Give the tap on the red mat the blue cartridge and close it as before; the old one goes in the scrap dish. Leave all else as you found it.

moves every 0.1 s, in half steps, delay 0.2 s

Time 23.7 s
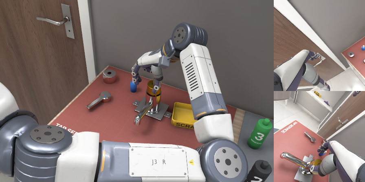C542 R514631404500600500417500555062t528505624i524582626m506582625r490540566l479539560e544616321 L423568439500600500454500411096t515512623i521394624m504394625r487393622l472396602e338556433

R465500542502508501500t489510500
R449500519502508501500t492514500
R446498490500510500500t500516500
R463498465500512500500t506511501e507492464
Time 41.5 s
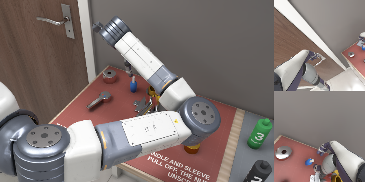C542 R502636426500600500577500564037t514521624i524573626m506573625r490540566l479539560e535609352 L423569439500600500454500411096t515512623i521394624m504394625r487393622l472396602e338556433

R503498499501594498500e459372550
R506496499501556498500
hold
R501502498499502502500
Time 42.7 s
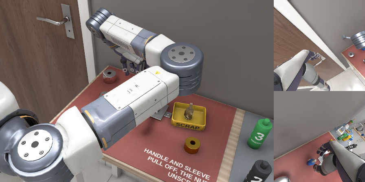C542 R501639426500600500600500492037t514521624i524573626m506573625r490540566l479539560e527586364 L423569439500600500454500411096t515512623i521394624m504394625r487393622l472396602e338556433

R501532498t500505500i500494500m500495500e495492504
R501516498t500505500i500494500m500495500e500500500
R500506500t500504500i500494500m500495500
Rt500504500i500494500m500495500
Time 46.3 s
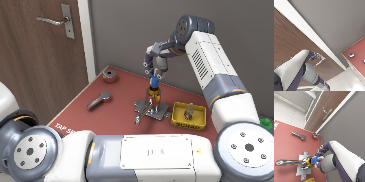C542 R518621402500600500433500575016t516531624i525561625m507563625r490543556l478542551e545587306 L423569439500600500454500411096t515512623i521394624m504394625r487393622l472396602e338556433

R499500502499446502500
hold
hold
hold
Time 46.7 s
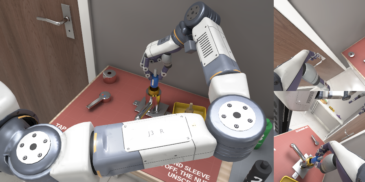C542 R518621402499600500402499520016t516531624i525561625m507563625r490543556l478542551e545587321 L423569439500600500454500411096t515512623i521394624m504394625r487393622l472396602e338556433

hold
R499500502
hold
R500500500
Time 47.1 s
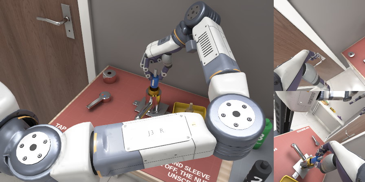C542 R518621402499600500402499520016t516531624i525561625m507563625r490543556l478542551e545587322 L423569439500600500454500411096t515512623i521394624m504394625r487393622l472396602e338556433

hold
hold
R501502503500508500500
R502506501500516500500
R500514500
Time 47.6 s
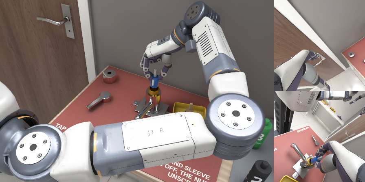C542 R518621402499600500402499520016t516531624i525561625m507563625r490543556l478542551e545587321 L423569439500600500454500411096t515512623i521394624m504394625r487393622l472396602e338556433

R499522497500506500500
R500526500
R500528500
R500528500
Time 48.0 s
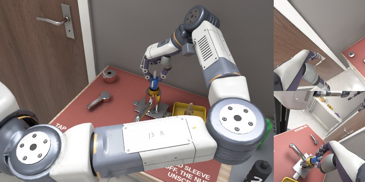C542 R518624402499600500404500527016t516531624i525561625m507563625r490543556l478542551e545588320 L423569439500600500454500411096t515512623i521394624m504394625r487393622l472396602e338556433

R500532500
R502534501
R501532503
R501522503
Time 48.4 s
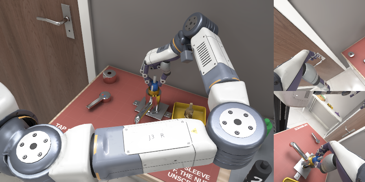C542 R518628402500600500404500528016t516531624i525561625m507562625r490543556l478542551e545590319 L423569439500600500454500411096t515512623i521394624m504394625r487393622l472396602e338556433

R502514501
hold
hold
R502508501t502515495i498492497m499493497
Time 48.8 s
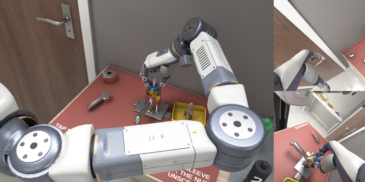C542 R518631402500600500404500528016t516531624i525561625m507562625r490543556l478542551e545591319 L422569439500600500454500411096t515512623i521394624m504394625r487393622l472396602e338556433

R502502501t499500500i500499500m500499500
R501500503t500498500i500502500m500502500
R501496503i500501500e499490502
R502478501t500498500i500503500m500503500
R500454500t500494500i500507500m500506500r500499501l500499501
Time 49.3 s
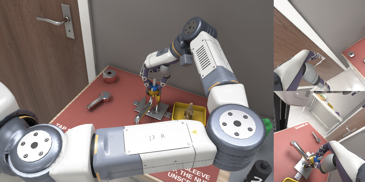C542 R518631402500600500404500527020t516528625i525563625m507564625r490543556l478542551e545591319 L423569439500600500454500411096t515512623i521394624m504394625r487393622l472396602e338556433

R502430497t499483500i499520500m500518500r500498504
R507416490t499483500i499519500m500517500l501498505
R522420467500504500500r500499507l501499504
R540436440500508500500m500505500e500486447
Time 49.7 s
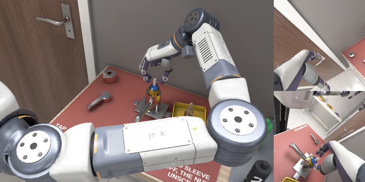C542 R518622402499600500404499527035t516522625i525572626m507572625r490542557l478541551e545588319 L423569439500600500454500411096t515512623i521394624m504394625r487393622l472396602e338556433

R555464419500510500500r500499504l501499503e501502426
R559488412500510500500r500500502e500516421
R560512410500510500500r500500502l500499503e497524418
R559530416498508499500
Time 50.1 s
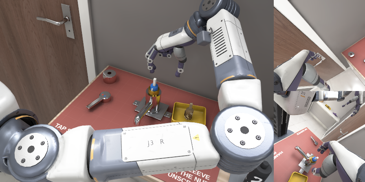C542 R527609389500600500405499533060t515509624i524584625m507584625r490540565l479539557e545587306 L423569439500600500454500411096t515512623i521394624m504394625r487393622l472396602e338556433

R554548420498508499500
R549562427500510500500l500501501
R541578439500510500500
R535590451500510500500
